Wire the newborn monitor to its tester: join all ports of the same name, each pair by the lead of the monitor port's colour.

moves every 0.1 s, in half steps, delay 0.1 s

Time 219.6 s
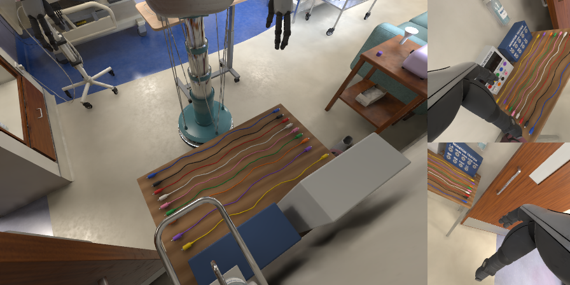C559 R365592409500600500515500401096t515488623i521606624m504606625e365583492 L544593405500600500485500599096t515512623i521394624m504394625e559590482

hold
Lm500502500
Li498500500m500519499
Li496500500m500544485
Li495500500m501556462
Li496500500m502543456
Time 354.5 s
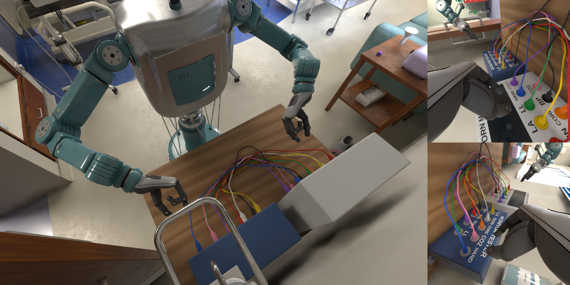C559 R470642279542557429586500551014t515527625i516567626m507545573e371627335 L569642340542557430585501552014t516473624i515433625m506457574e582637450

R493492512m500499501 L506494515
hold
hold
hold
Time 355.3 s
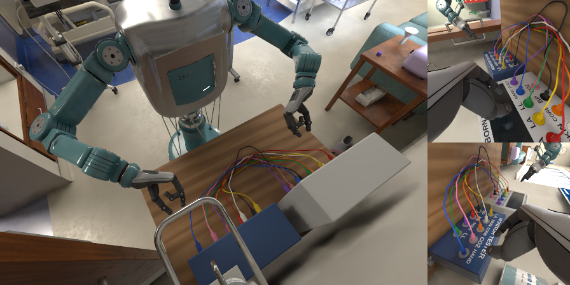C559 R468640281542557430586500552014t515527625i516567626m507543574e368625337 L570640344542557430585501552014t516473624i515433625m506457574e583636453

hold
hold
hold
hold
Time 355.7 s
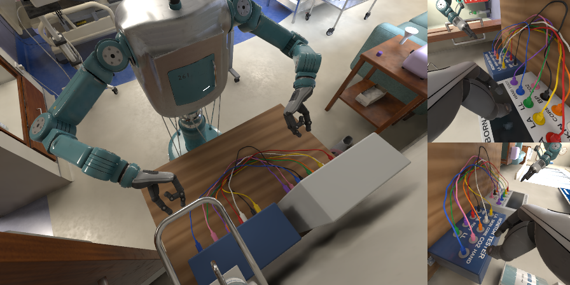C559 R468640281542557430586500552014t515527625i516567626m507543574e368625336 L570640344542557430585501552014t516473624i515433625m506457574e583636453

done
